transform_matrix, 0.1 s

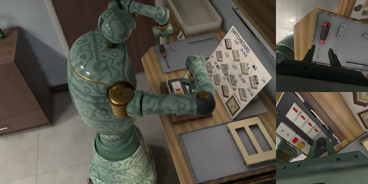R 452 -70 107, 0 0 -100, 85 -53 0, 27. L 409 369 110, 0 0 -100, 100 -2 0, 44. Base. Camera 85 -1005 1242, 6 67 -74, 97 -21 -11
right matrix: 0.530 0.848 0.000 0.452 0.848 -0.530 0.002 -0.070 0.002 -0.001 -1.000 0.107; gripper: 0.027
left matrix: 0.018 1.000 0.002 0.409 1.000 -0.018 0.001 0.369 0.001 0.002 -1.000 0.110; gripper: 0.044
base: 0.000 0.000 0.000

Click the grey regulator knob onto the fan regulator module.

right matrix: 0.530 0.848 0.000 0.452 0.848 -0.530 0.002 -0.070 0.002 -0.001 -1.000 0.104; gripper: 0.000
left matrix: 0.018 1.000 0.002 0.408 1.000 -0.018 0.001 0.369 0.001 0.002 -1.000 0.110
